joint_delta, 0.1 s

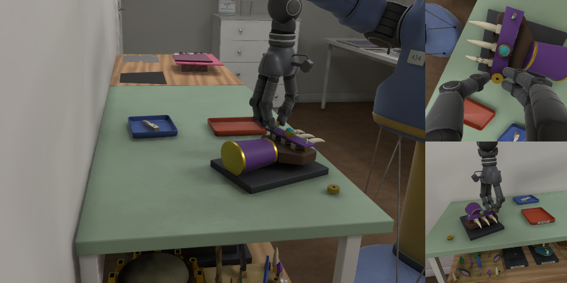R joints 117 23 -106 106 -78 22 161, 716 -24 923, 0 0 -100, 98 18 0, 24, tips 0 -24 177, 15 23 178, -15 22 178. Torso joints 511. Camera 1366 749 1225, -49 -80 -34, -86 51 3

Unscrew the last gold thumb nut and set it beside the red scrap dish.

R500501500501500500495490t500507500i500494500m500495500
